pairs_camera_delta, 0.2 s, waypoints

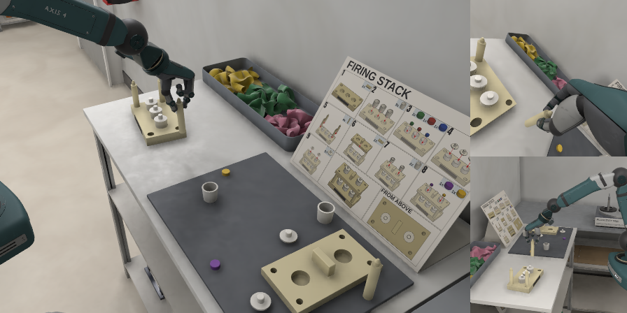R -138 -130 1111, 1 81 58, 80 -35 48, 6, tips 16 30 124, 16 59 125, 7 44 63. Base. Camera 688, 0 -81 -59

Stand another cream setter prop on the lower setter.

position x=-21 y=-29 z=+73 rotation rx=+0.3 ry=-5.9 rz=-3.9 grip=-6 thumb thumb_x=+1 thumb_y=+10 thumb_z=-3 index index_x=+1 index_y=-9 index_z=-3 middle middle_x=+0 middle_y=+0 middle_z=+0 | base forward=+0 left=+0 turn_left=+0.0
